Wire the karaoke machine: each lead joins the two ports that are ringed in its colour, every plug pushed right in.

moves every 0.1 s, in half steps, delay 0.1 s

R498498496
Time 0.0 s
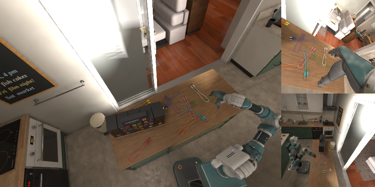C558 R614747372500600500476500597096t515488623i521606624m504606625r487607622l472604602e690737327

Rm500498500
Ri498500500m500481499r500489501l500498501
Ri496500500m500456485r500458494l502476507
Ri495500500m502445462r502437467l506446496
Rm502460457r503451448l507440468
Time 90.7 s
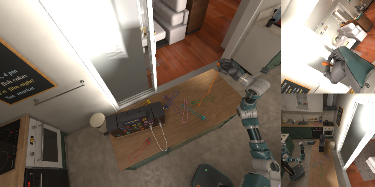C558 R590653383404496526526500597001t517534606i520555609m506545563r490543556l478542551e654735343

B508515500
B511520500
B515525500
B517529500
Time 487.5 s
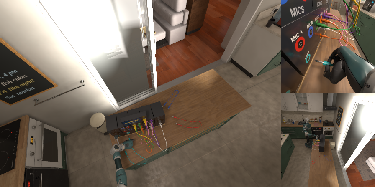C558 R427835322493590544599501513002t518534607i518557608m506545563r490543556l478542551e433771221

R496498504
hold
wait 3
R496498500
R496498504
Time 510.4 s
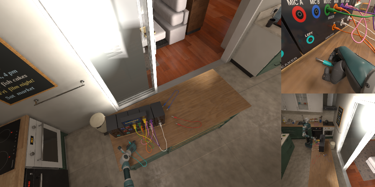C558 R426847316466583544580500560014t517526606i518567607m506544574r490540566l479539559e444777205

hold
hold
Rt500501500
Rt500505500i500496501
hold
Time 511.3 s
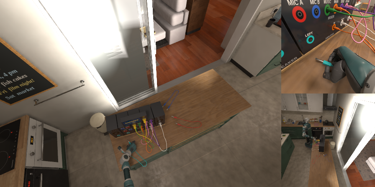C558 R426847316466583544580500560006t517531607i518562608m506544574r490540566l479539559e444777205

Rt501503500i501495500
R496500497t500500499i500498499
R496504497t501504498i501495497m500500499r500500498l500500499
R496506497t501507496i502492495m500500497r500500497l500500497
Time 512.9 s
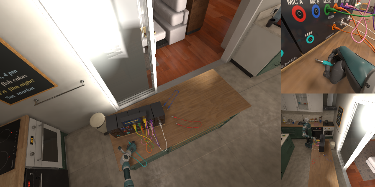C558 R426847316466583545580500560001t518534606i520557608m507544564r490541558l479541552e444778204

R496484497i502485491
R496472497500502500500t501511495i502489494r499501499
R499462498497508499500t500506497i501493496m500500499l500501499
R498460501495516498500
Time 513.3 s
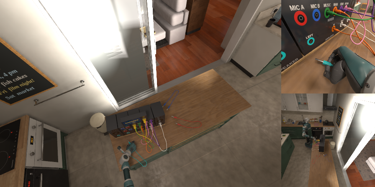C558 R426844315467583544580500560002t518534606i518557608m507545563r490542556l478541551e445777204

R499462503492524497500
R499464503491530496500
R501472502490532494500
R502482504488532495500t501507497i502491496
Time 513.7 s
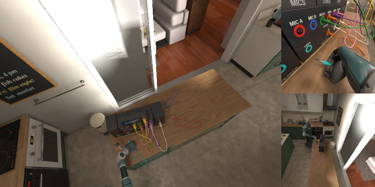C558 R427837316476586545590501544002t517534606i518557608m507545562r489543556l478542550e444773207

R502492508489530496500t501506497i502492496
R500498513491526496500
R495500521494520496500
R492498529496512497500
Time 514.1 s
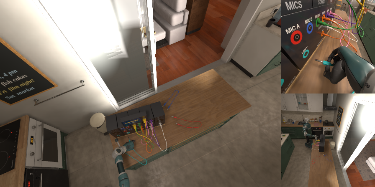C558 R428836318488590542597501526002t517534606i519557609m507545562r489543556l478542550e438772214

R491498527
R492498520
hold
hold
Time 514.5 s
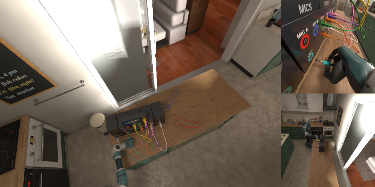C558 R427836324490590541597501522002t517534606i519557609m507545562r489543556l478542550e433773220

R499498498
hold
hold
R496500502500506500500
R496500506500510500500
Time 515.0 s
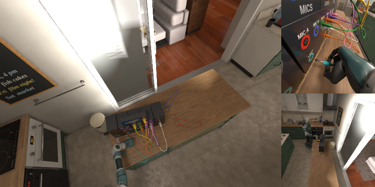C558 R427836324490590542597501522002t517534606i519557609m507545562r489543556l478542550e433773220

R493500508501512502500
R495500507501512502500
R495500507500508500500
R495500507500504500500
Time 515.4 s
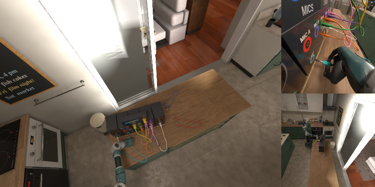C558 R426836326492590542599502514002t517534606i519557609m507545562r489543556l478542550e430774223

R496498504
R497498504
R496498506
R495498507
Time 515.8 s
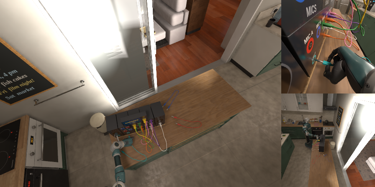C558 R426836327493590542599502513002t517534606i519557609m507545562r489543556l478542550e428774225

R494496505
R497496504503500501500
R497494504504500500500
R496496502504500500500
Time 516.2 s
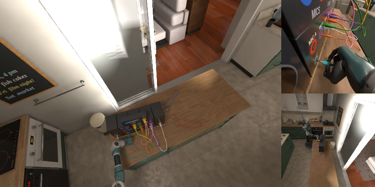C558 R426836329492590543599502513002t517534606i519557609m507545562r489543556l478542550e427774226

R496494502504500500500t502506497
R497494504505500502500
R497494504t501507497
R496494504503500501500
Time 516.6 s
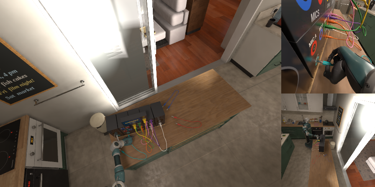C558 R425835330492588546599502513002t518534606i519557609m507545562r489543556l478542550e427774226

R496494504504500500500t501508497i501490495
R495494507t501510496i501489494
R496496504503500501500t502511495i502488493
R497498499500500500500t503513493i503486491
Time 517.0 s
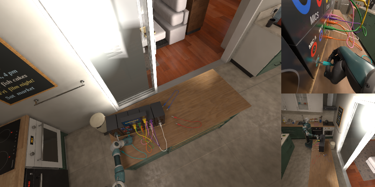C558 R426835330492587548599502513002t516534606i519557609m507545562r489543556l478542550e427774226

R496500497t503514493i500485491
Ri498486491
R496498497
R496498497
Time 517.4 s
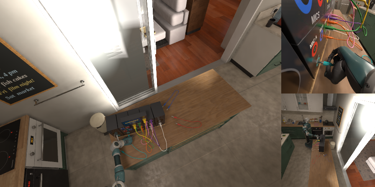C558 R425835331492587548599502513001t515535606i519557608m507545562r489543556l478542550e427774226

hold
Rt504513493
R496498500t503508496i501491495
R495496503
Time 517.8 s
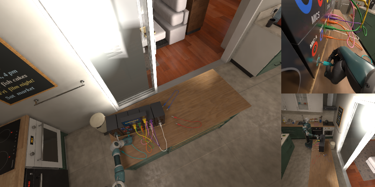C558 R425835330491587548599502513001t515534606i519557608m507545562r489543556l478542550e427774226

R496494504t503509496i502490495
R496494506t503511495i502488494
Rt504513494i503486492
R496498504t504514493i503485491
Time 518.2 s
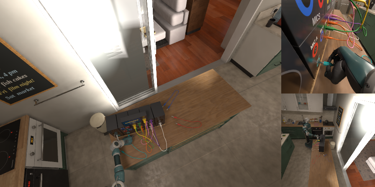C558 R425834331492588548599502513001t514535606i518557608m507545562r489543556l478542550e427774226

Rt505516491i504483489
R496500504t505518490i504482488
R494500505
R493500504i504482488
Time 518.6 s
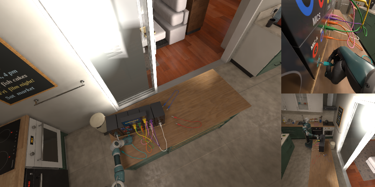C558 R425835331492587548599502513001t514535606i518556608m507545562r489543556l478542550e426774226

hold
R490498503
R490496503
R491494504
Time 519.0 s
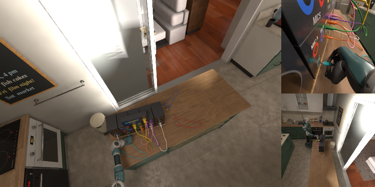C558 R425835331492588548599502513001t514535605i519557608m507545562r489543556l478542550e426774226

hold
R494496505500498500500
hold
hold
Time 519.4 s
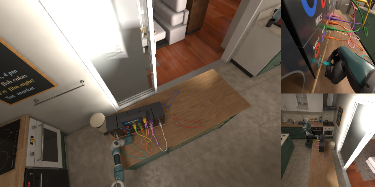C558 R425835332491588548599503513001t514535606i519556608m507545562r489543556l478542550e426774227

hold
R494498501t506522487i505479485l500499501
R494498501505500502500t506524485i505477483
R494496501513500503500
R494496501515500504500l501500500
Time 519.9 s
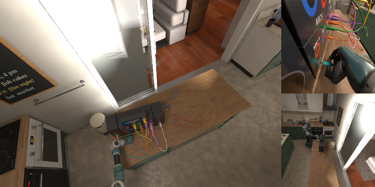C558 R425835332491587548599503513001t514535606i519556608m507545562r489543556l478542551e426774227

R492496502513498503500i505477482
R492496506508500503500
R491496509
R490494512502502499500
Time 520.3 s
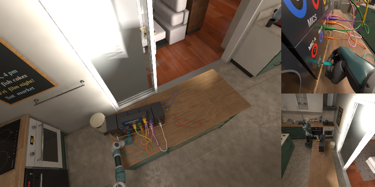C558 R425834332489583555599504513000t513535606i519556608m507545562r489543556l478542551e428775225

R489496514
R489496514
R488496517502500499500
R488496520
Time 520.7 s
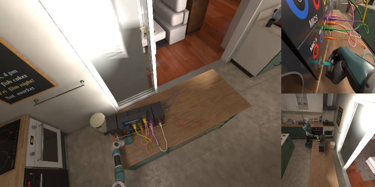C558 R425834333491583556599504511000t512535605i519556608m507545562r489543556l478542551e426776226

R486496521501502502500
R498500501500500500500 B500500500
hold
hold
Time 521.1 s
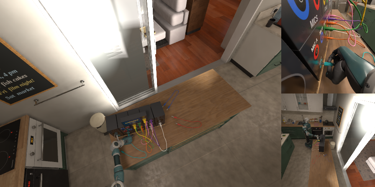C558 R425834333492582556600504509000t512536605i519556607m507545562r489543556l478542551e425776226

hold
R495500503500498500500
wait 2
R494498505
R493498508
R491498509
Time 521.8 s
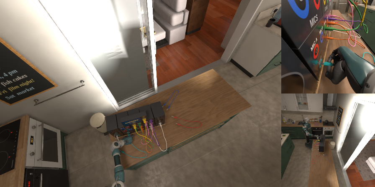C558 R425834333492583555599503510000t512535605i519556607m507545562r489543556l478542551e426776226

R491496509
R494496510
hold
R496498511
hold
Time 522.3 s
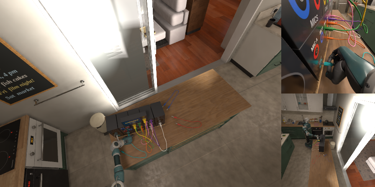C558 R425834333492583555599503510000t512535605i519556607m507545562r489543556l478542551e425776226

R496500511
R495500512
hold
R492500511
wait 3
R494498510
hold
hold
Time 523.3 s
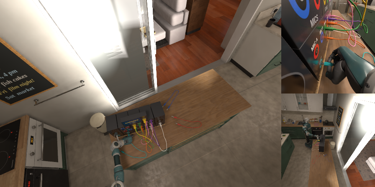C558 R425834334492583556599503510000t512536605i519556607m507545562r489543556l478542551e425776227

R496500502t508522487i504479486m500500501
R495498503t507513494i502489493m500499505r500500503l500500502
Rt506500500i500502499m500498508r501497505l501497505
Rt505494502i499508500m500500506r501498509l501498507
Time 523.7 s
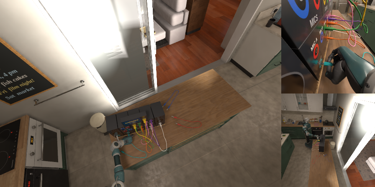C558 R425834333492583556599503510000t513535605i520557607m507544565r489542557l478541552e426776226

Rt505493503i498508501m500500506r500499508
R496500502t503493502i498507501m500500503r500500506l500500503
R501502493500502500500t501498499i499502500m500500504r500500505l500500502
R504504487500504500500m499500504
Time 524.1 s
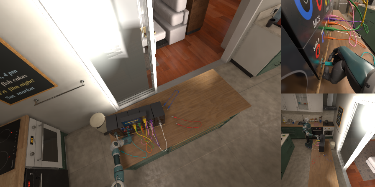C558 R424834334491583556599503510012t518528608i518566608m507543571r490540566l479539559e426776227

R506506481500506500500t499502499m499501505
R504506478500508500500i500499500m499501505
R506508477500508500500m500501504r499501500
R505508479499508498500
